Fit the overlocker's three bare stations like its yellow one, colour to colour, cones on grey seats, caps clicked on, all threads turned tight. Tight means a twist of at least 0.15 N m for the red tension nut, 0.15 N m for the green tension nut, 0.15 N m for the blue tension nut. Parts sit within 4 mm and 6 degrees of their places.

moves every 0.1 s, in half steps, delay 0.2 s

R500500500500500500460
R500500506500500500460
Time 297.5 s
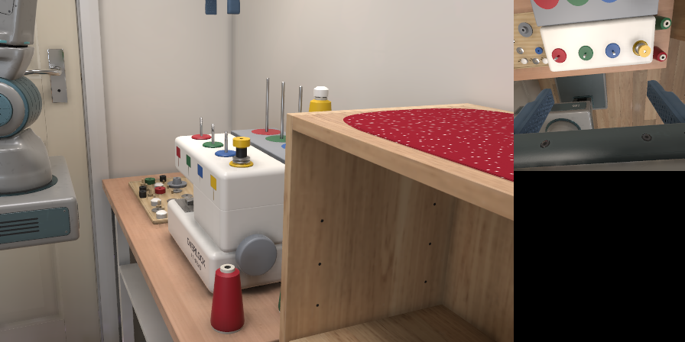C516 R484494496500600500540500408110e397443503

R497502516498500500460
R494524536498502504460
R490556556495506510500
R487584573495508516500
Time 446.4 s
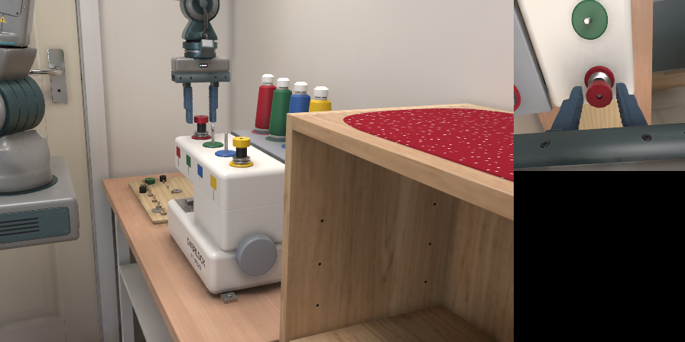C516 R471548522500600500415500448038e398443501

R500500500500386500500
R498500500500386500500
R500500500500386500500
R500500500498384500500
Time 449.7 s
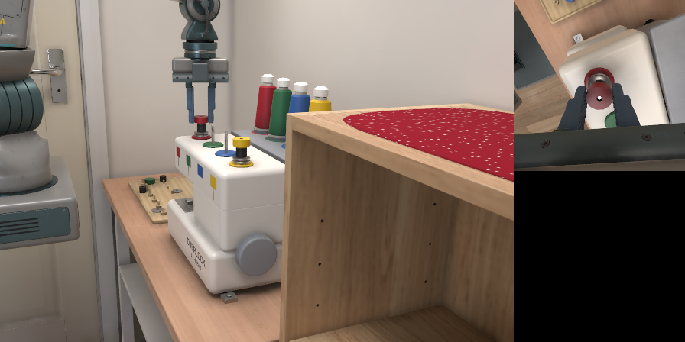C516 R471548522500600500600500501028e399444497

R498500498500614500500
R498500498500614500500
R498500500500614500500e498500500
R496500500500614500500
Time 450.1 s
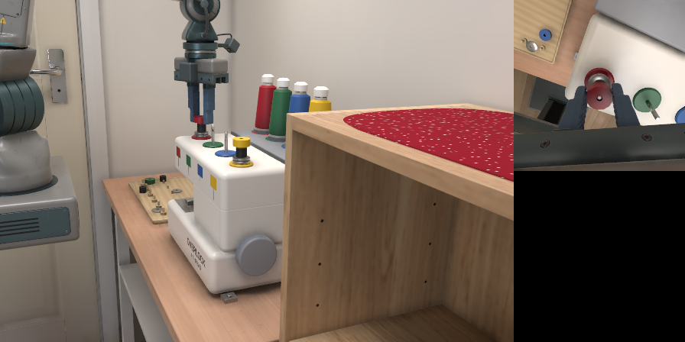C516 R471548522500600500564500423028e399444500

R496500500500614500500
R496500500500614500500
R496500500502614502500
R496500500502614500500
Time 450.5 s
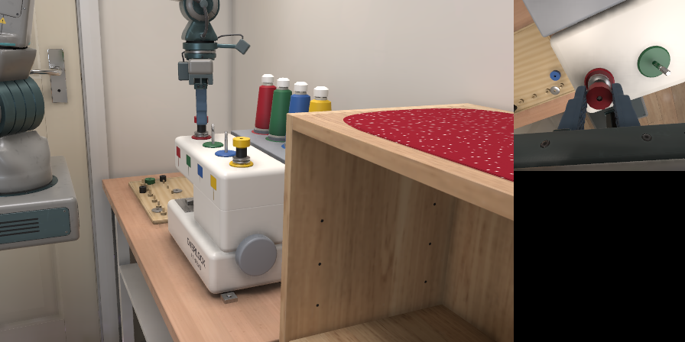C516 R471548521501600500492500400028e399444500

R496500502502614500500
R498500502500614500500
R498500502502614502500
R500500500502614500500
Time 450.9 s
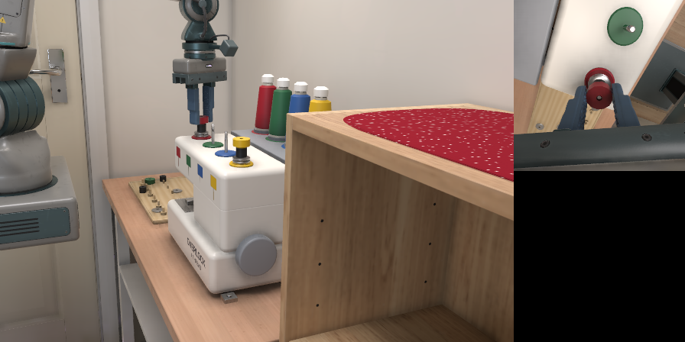C516 R471548521501600500430500428028e398444501

R500500500502614500500
R500500500500614500500
R498500500500614500500
R498500500500614500500
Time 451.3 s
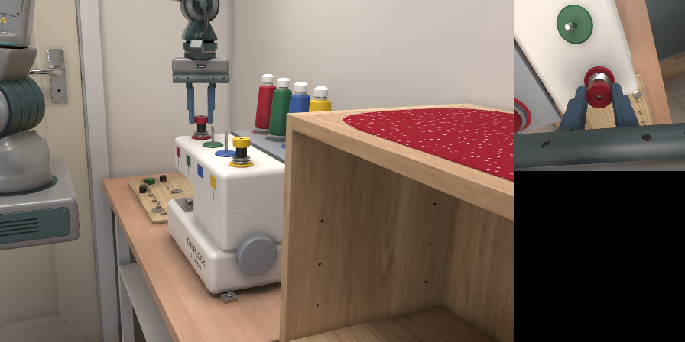C516 R471548522500600500400500498027e398444502

R498500500502616500500
R498500500502610500500
R498500498500574500500
hold
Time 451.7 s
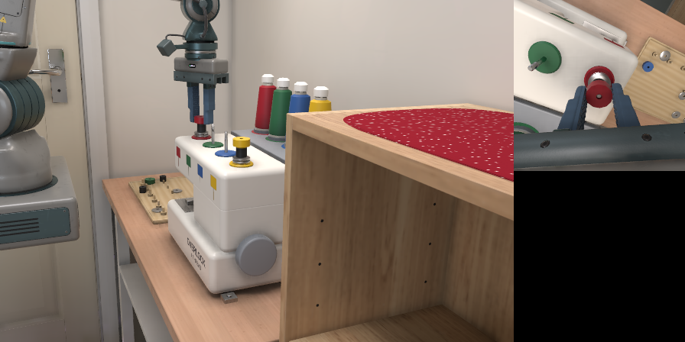C516 R471548521500600501433499574030e398444503

R498500500500508500500
hold
hold
R500500500500500500512
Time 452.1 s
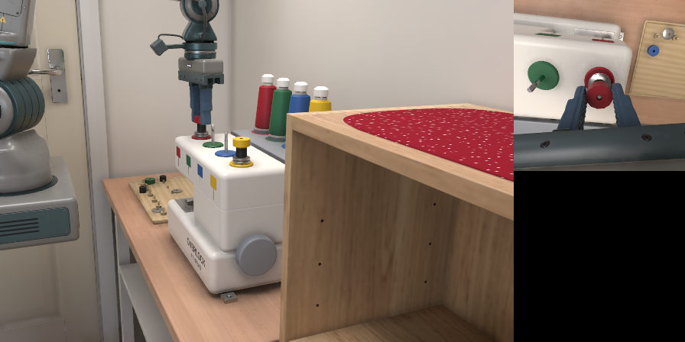C516 R471548521500600500444500583029e398443503

hold
hold
hold
R500490500
R498476500
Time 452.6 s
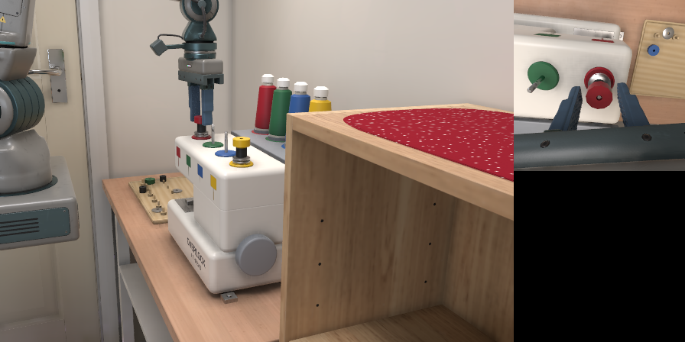C516 R471548521500600500444500583041e398444503

R495462514500478500500
R488456537500440500500
R480472561500406500500
R473500576498394500500
